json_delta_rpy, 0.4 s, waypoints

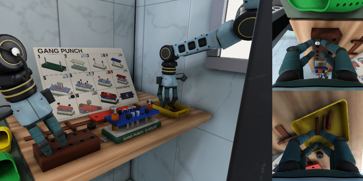R 420 -345 37, 0 0 -100, -95 30 0, 7, tips 19 -13 130, 19 11 131, -19 6 130, -19 -5 130. L 309 153 58, 3 -35 -94, 100 9 0, 14, tips 18 14 131, 19 -16 131, -19 -15 131, -19 16 131. Base. Camera -121 232 295, 77 -58 -25, -59 -80 3

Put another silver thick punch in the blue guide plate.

{"right": {"position": {"x": 1.6, "y": 2.9, "z": -5.4}, "rotation": {"roll": 0.0, "pitch": -0.1, "yaw": 0.0}, "grip": 0.16, "thumb": {"thumb_x": 0.0, "thumb_y": -5.2, "thumb_z": 0.2}, "index": {"index_x": 0.0, "index_y": 5.0, "index_z": 0.2}, "middle": {"middle_x": 0.0, "middle_y": 4.1, "middle_z": 0.2}, "ring": {"ring_x": 0.0, "ring_y": -5.9, "ring_z": 0.4}}, "left": {"position": {"x": 0.2, "y": -0.5, "z": -1.1}, "grip": 0.11, "thumb": {"thumb_x": 0.0, "thumb_y": -1.7, "thumb_z": -0.8}, "index": {"index_x": 0.0, "index_y": 0.7, "index_z": -0.2}, "middle": {"middle_x": 0.0, "middle_y": 8.0, "middle_z": 0.0}, "ring": {"ring_x": 0.0, "ring_y": -6.4, "ring_z": 0.0}}}
